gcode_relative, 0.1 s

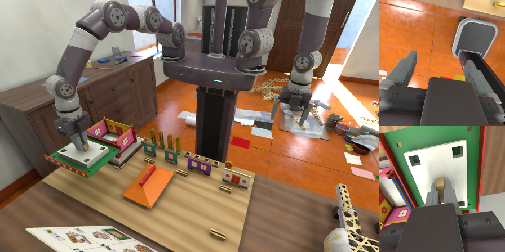R 578 -289 924, 5 0 -100, 100 1 5, 13. L 165 375 983, 1 1 -100, 0 -100 -1, 94. Base. Camera 893 280 1384, -75 -33 -58, -41 91 1

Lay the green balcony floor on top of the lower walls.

T1 G91 G1 X-23.0 Y-7.6 Z7.4 A-0.1 B0.2 C0.0 S0.0
